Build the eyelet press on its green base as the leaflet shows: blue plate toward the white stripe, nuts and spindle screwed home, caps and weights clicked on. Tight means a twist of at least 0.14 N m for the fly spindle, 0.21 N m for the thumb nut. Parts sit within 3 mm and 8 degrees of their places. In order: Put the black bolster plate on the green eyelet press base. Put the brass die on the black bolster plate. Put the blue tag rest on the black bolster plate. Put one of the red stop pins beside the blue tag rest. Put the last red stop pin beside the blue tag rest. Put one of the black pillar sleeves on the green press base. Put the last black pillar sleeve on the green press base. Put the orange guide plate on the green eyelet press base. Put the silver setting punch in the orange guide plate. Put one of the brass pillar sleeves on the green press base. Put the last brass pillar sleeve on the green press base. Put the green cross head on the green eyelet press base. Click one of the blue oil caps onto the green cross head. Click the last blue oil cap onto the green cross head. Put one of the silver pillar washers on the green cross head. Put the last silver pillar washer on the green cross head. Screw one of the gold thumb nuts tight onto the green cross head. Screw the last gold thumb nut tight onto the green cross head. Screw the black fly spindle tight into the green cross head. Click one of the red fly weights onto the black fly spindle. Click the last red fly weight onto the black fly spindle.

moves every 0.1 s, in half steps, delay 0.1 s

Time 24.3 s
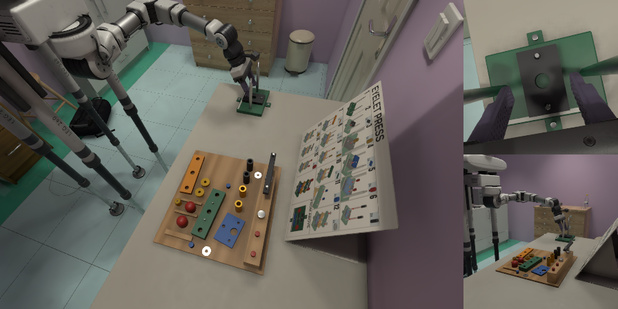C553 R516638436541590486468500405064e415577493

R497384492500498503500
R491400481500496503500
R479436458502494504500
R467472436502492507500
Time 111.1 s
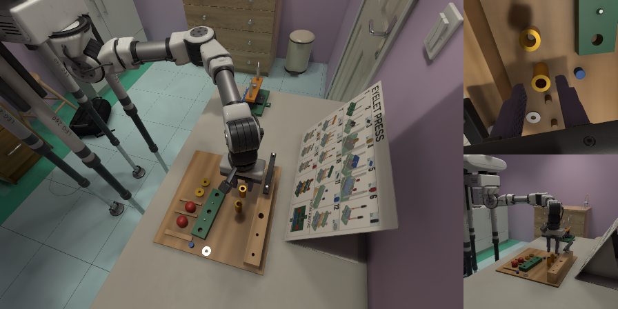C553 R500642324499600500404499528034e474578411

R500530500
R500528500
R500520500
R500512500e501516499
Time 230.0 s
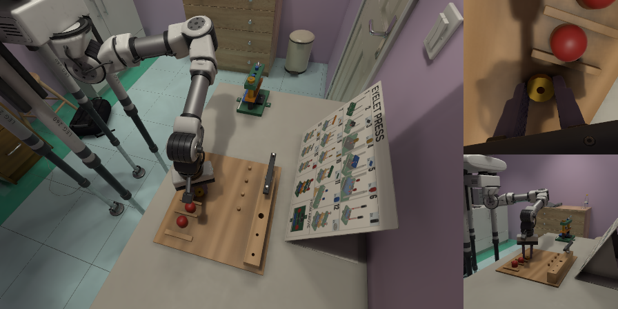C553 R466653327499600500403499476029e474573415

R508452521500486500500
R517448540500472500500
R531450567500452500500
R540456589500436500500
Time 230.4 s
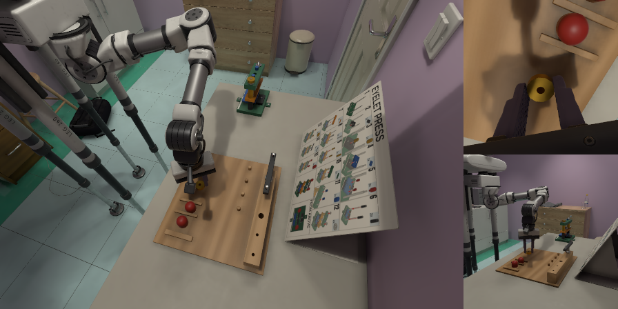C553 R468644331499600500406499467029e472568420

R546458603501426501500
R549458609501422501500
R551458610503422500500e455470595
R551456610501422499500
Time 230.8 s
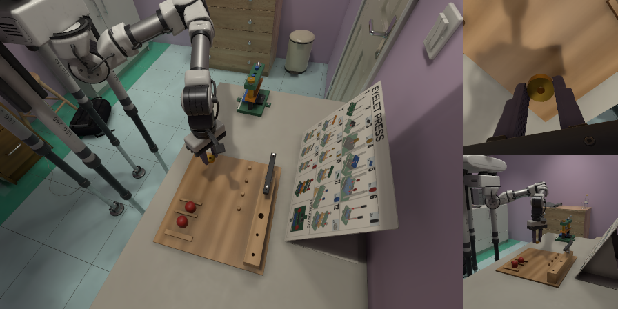C553 R477635350499600500433499425029e466561439

R548456610500420500500
R549456609500420500500e448486577
R549458609500422500500e452504573
R551458610500422500500e450496563
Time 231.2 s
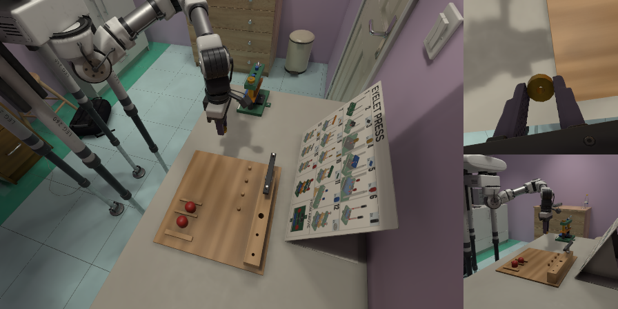C553 R487626373500600499484499401029e455556457

R549458611501422501500e447480551
R548458610503420500500e452490546
R549458609501420499500e459508544
R551458610500422500500
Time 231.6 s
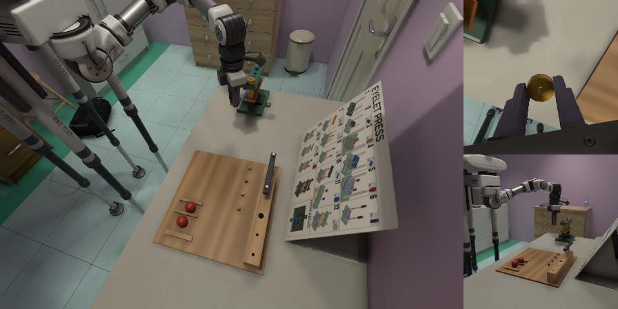C553 R497617396499600500540500408029e445554469

R549464611500422500500
R548470610501422499500
R549482609501422499500
R549494609500422500500
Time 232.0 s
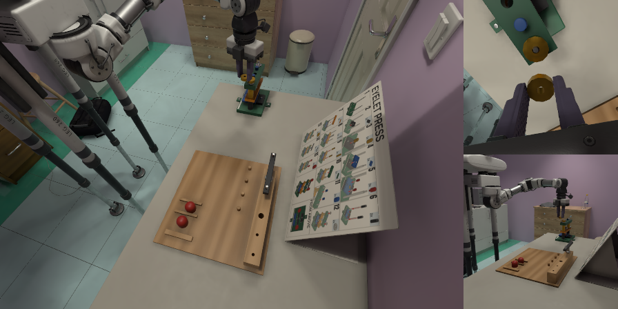C553 R508610418500600500583500444029e437553475

R549500606500422500500
R546500600501428499500
R538500585501440499500
R529502565501454499500
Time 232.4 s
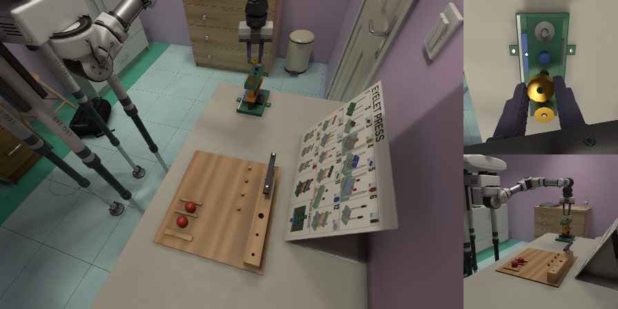C553 R518609440500600500600500495029e435552476

R518512539500472500500
R509518517500486500500
R503516506
hold
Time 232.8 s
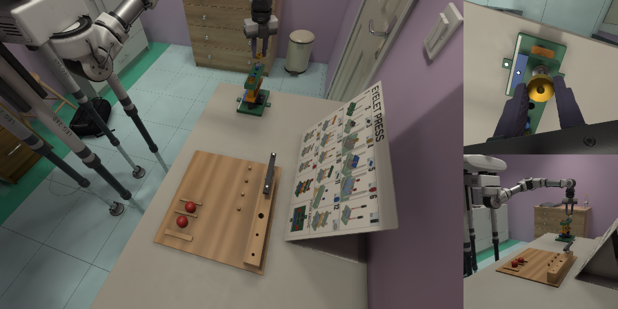C553 R522611449500600500598500519029e435553476

hold
hold
R499504499
R499510499
R500516500
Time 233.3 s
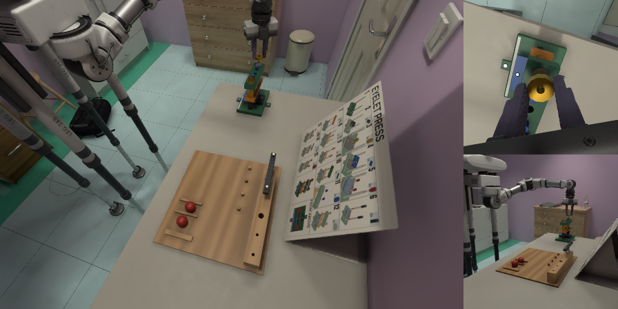C553 R522612450500600500598500519029e435553477

R501516499
R501518499
R500516500
R500510500
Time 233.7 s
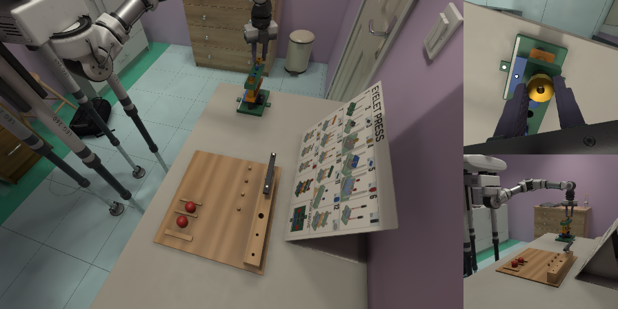C553 R522616449500600500598500519029e436555477

hold
hold
R501502501501546499500
R501502501501592499500
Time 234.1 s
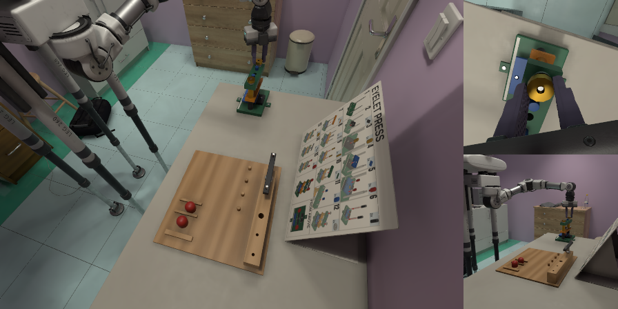C553 R522617449500600500598500519028e436555477

R501502501501614499500
R501502501500614500500
R501502501500616500500e504528507
R501502501501618499500
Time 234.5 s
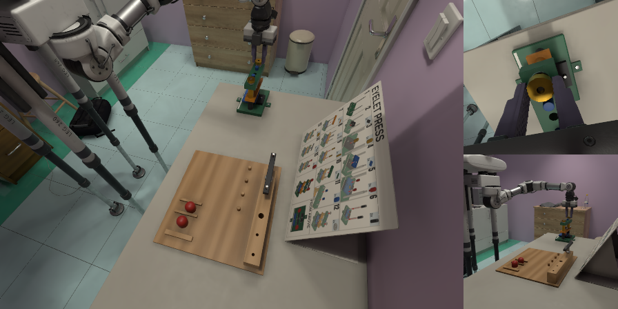C553 R522617449500600500587500451027e436559478

R501502501501618499500
R501502501501616499500
R501502501500616500500
R501502501501616501500
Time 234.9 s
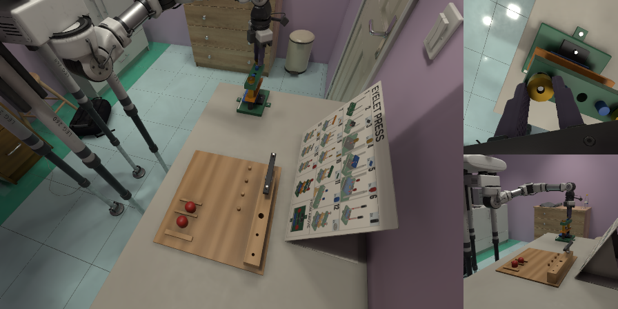C553 R522617449500600500522499402027e436563480

R501502501503616500500
R501502501501616499500
R501502501501616499500
R501502501501616499500
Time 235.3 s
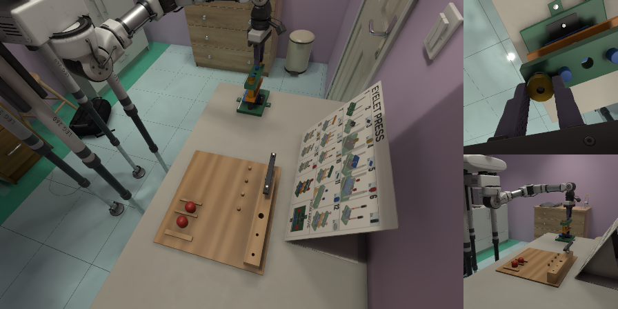C553 R522617449500600499443500418027e437566480

R501502501503616500500
R500502500503616500500
R500502500501616499500
R500502500500616500500
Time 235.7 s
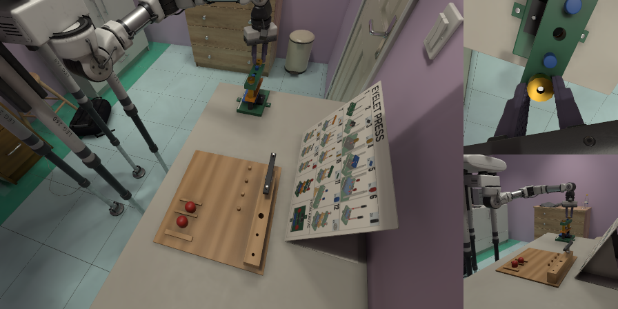C553 R522617449500600500401500486027e437568480

R500502500503616500500
R500502500503618500500
R500502500501618501500
R500502500501616501500
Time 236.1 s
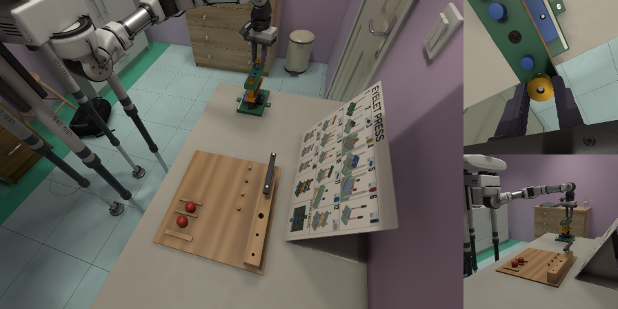C553 R522617449501600500423500563027e437570480

R500502500501616501500
R500502500501608501500
R500502500501570501500
R499502501501528501500
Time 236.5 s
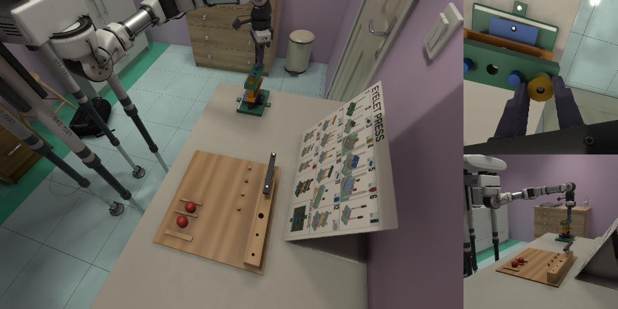C553 R522617449501600500492500600027e438572481

hold
hold
R500502500500500500510
hold
hold
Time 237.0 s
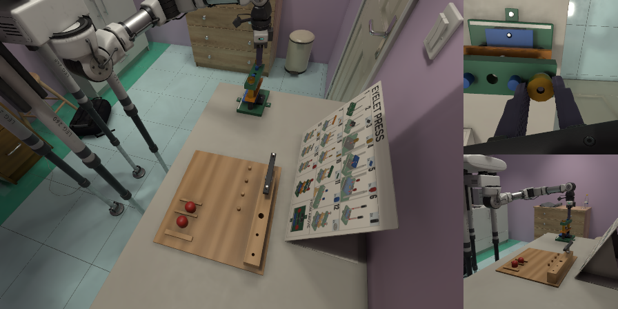C553 R522617449500600499505500600027e438572481

hold
R500500500500492500500
R500500500500452500500
R500500500500410500500e500500500
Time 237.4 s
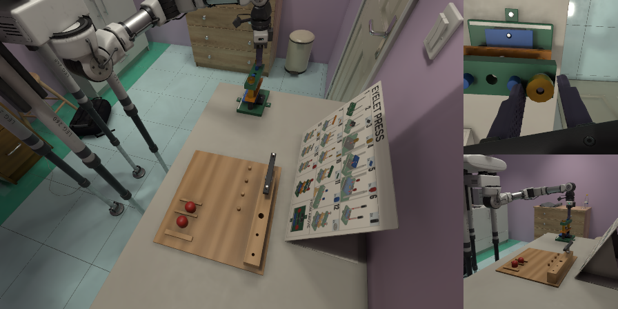C553 R522617449500600500503500600037e438572481

R500500500500386500500
R500500500500382500500
R500500500500382500500
R500500500499382499500
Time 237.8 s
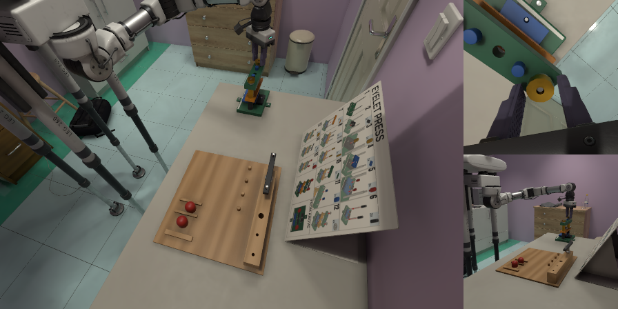C553 R522617449500600500437500577037e438571480

R500500500499380499500
R500498500500380500500
R500498500500380500500
R500500500499382499500
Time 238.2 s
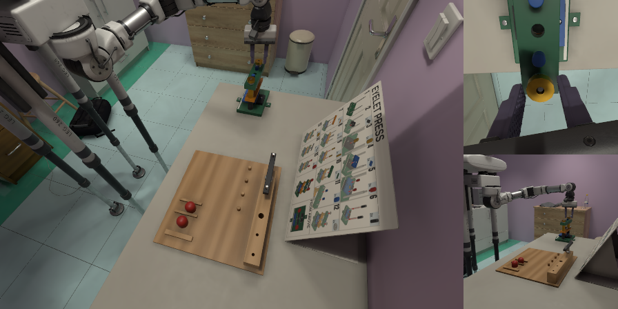C553 R522617449500600500400500504037e437569480

R500500500499382499500
R500500500499382499500
R500500500499380499500
R500500500497380500500
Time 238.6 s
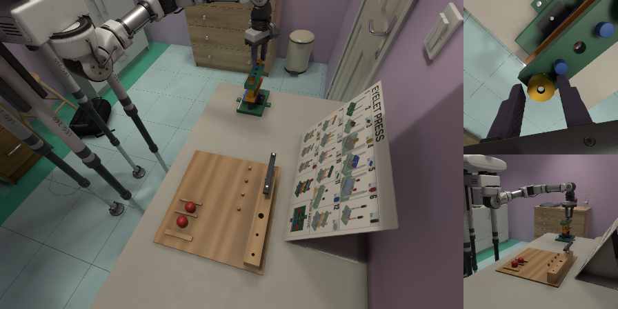C553 R522617449500600500431500428037e437566480

R500498500497382500500
R500498500500382500500
R500500500500380500500
R500500500500380500500
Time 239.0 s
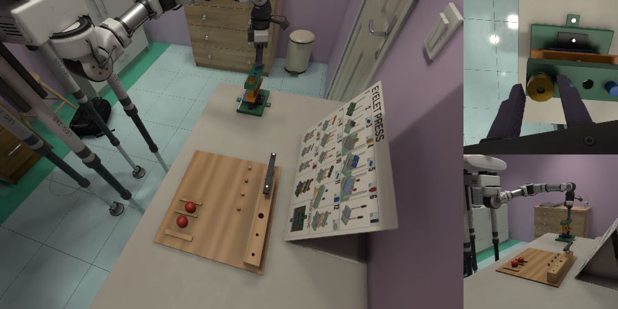C553 R522617449500600500508500400037e436563480

R500500500499382499500
R500500500499382499500
R500500500499382499500
R500498500500380500500
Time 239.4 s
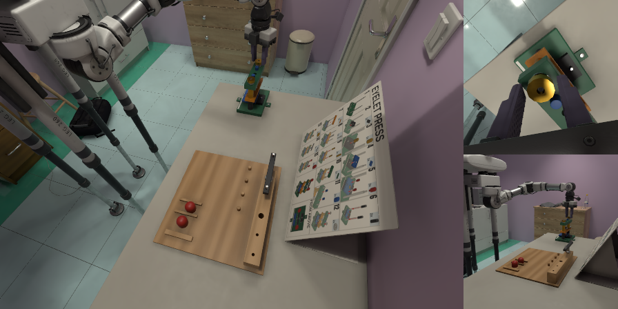C553 R522617449501600500580499440037e436560479

R500500500499380501500e500486494
R500498500497382500500
R500500500499382499500
R500498500500388500479
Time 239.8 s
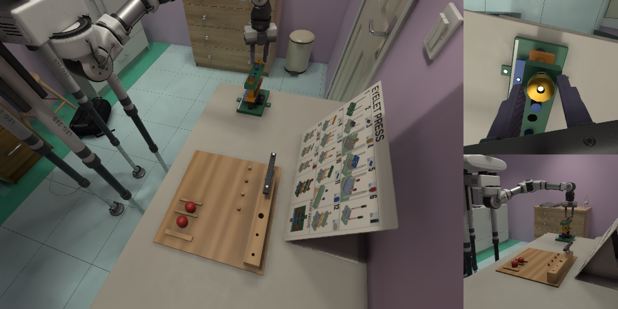C553 R522617449500600500598500520037e435556478

R500500500500428500500
R501500499500472500500
hold
R500500500
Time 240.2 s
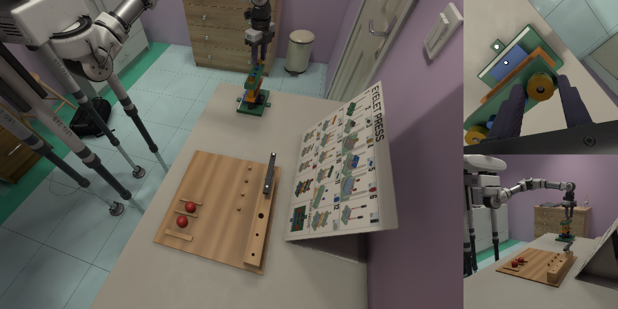C553 R522617449501600500574499567037e435553476

hold
R499500501500508500500
R499500501500546500500
R500500500500590500500
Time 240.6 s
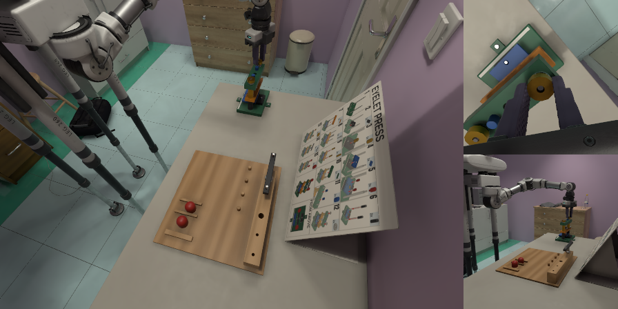C553 R522617449501600500575499566027e435553476

R500500500501616501500
R501500501501620501500
R500500503501620501500
R501500501500620500500
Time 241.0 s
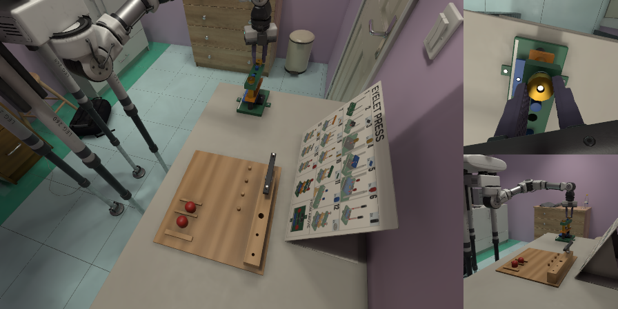C553 R522617449500600500600500499027e436557478

R501500501500620500500
R501500501501620499500
R501500501501620499500
R501500501501620499500
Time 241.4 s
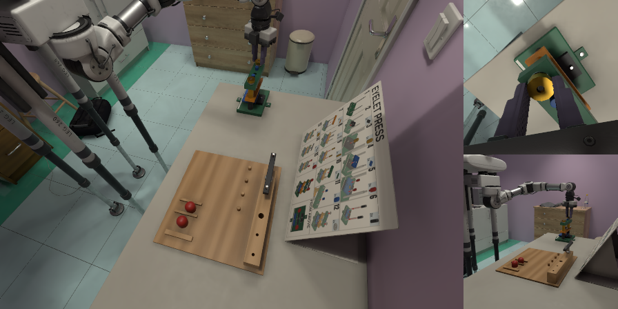C553 R522617449500600499565499424027e436561479

R501500501501620499500
R501500501503620500500
R501500501503620500500
R501500501501620499500
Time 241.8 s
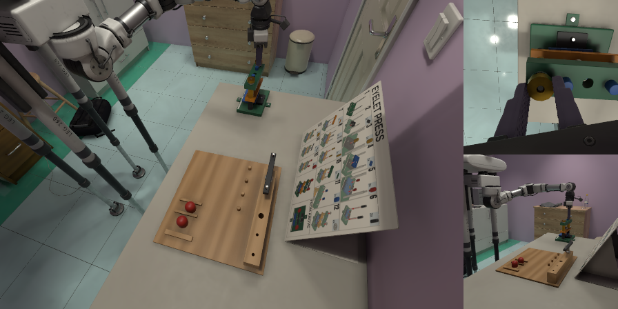C553 R522617449500600499486499401027e436564480

R501500501501620499500
R501500501501620499500
R501500501503620500500
R500500500503622500500e504518501
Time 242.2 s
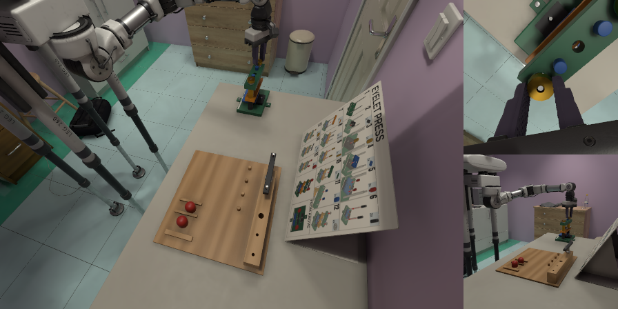C553 R522617449500600499416500445027e437567480

R500500500501622499500
R500500500500620500500
R500500500500620500500
R500500500500620500500
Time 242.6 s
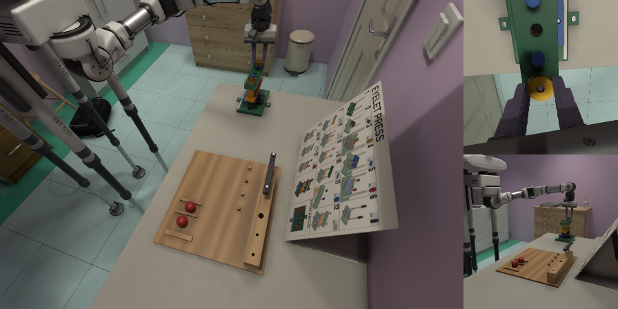C553 R522617449500600500404500528027e438570480

R500500500503620500500
R500500500503620500500
R500500500501620501500
R499500501501612501500
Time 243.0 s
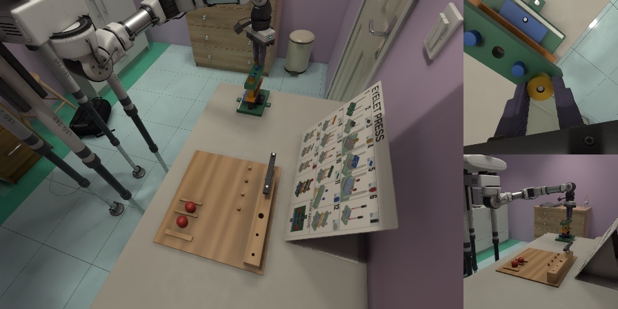C553 R522617449501600500458500591027e438571481

R499500501500574500500
hold
hold
hold
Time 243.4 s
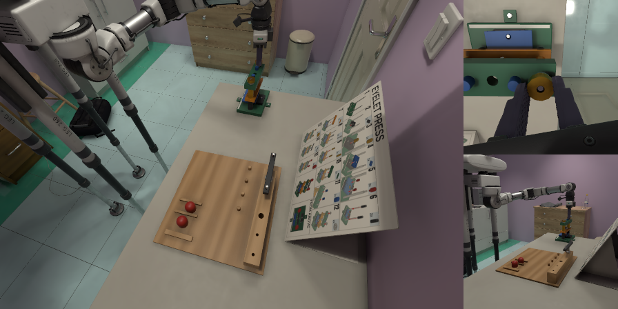C553 R522617449501600499510500599027e438572481

R499500501501500501510
hold
hold
hold
hold
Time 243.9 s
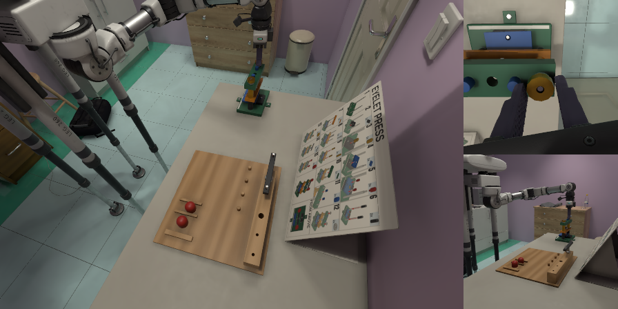C553 R522617450500600500511500599037e438572481

hold
R501500499500474500500
R500500500499430499500
R500500500499396499500
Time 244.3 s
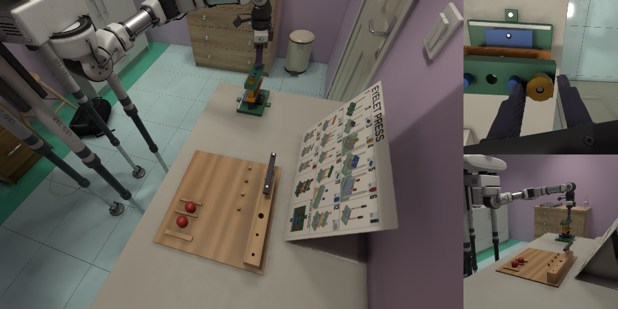C553 R522617449500600500498500600037e438572480

R500500500500382500500
R501500499500380500500
R500500500500380500500
R499500501499382499500
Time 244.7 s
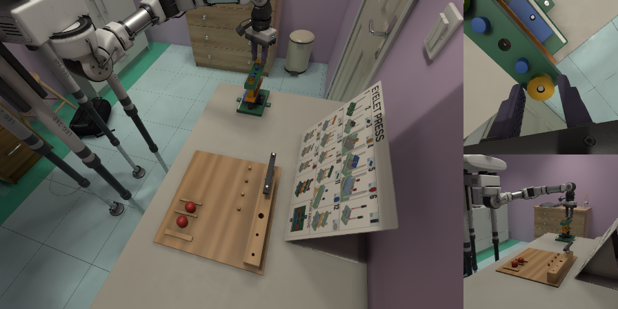C553 R522617449500600500425500566037e438570480

R500500500499382499500
R500500500499382499500e500498500
R501500499499380499500
R500500500497380500500
